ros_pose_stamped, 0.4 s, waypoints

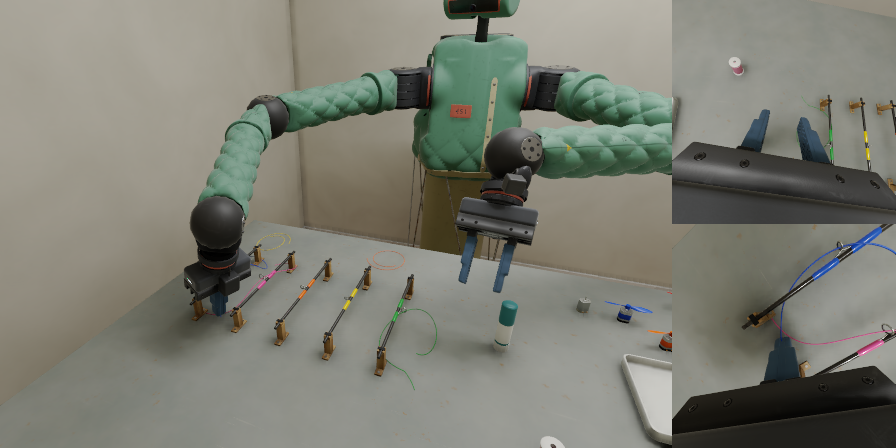R 973 -522 828, -11 -22 -97, -86 51 -2, 0. L 978 -52 960, 58 -19 -79, -31 -95 0, 40. Camera 1506 -152 1304, -87 -21 -44, -22 97 -2
right_pose: {position: {x: 0.9726, y: -0.5217, z: 0.8283}, orientation: {x: 0.489, y: -0.863, z: 0.070, w: 0.103}}
right_gripper: {position: 0.0000}
left_pose: {position: {x: 0.9779, y: -0.0519, z: 0.9596}, orientation: {x: 0.934, y: -0.149, z: 0.321, w: 0.051}}
left_gripper: {position: 0.0400}

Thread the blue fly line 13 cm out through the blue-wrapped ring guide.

right_pose: {position: {x: 0.9918, y: -0.5208, z: 0.8298}, orientation: {x: 0.482, y: -0.869, z: 0.056, w: 0.100}}
left_pose: {position: {x: 0.9782, y: -0.0519, z: 0.9598}, orientation: {x: 0.934, y: -0.148, z: 0.321, w: 0.051}}
